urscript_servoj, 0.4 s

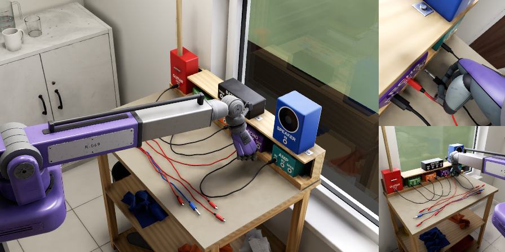R joints -11 84 232 -15 -74 83, 798 128 879, -2 38 -93, 40 -85 -35, 0, tips 19 38 104, 19 59 105, 7 33 70, -8 29 64, -17 31 56. Torso joints 683. Base. Camera 221 -1122 2053, 22 76 -61, 96 -28 0
servoj([-0.2001, 1.4586, 0.232, -0.2629, -1.2845, 1.4548])
rq_move(255)
set_thumb([0.019, 0.038, 0.104])
set_index([0.019, 0.059, 0.105])
set_middle([0.007, 0.033, 0.070])
set_ring([-0.008, 0.029, 0.064])
set_little([-0.017, 0.031, 0.056])
set_torso([0.683])
set_base([0.000, 0.000, 0.0000])

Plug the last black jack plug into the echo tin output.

servoj([-0.2026, 1.4609, 0.243, -0.2620, -1.2837, 1.4506])
set_thumb([0.022, 0.062, 0.084])
set_index([0.025, 0.037, 0.087])
set_ring([-0.008, 0.029, 0.063])
set_little([-0.017, 0.031, 0.058])
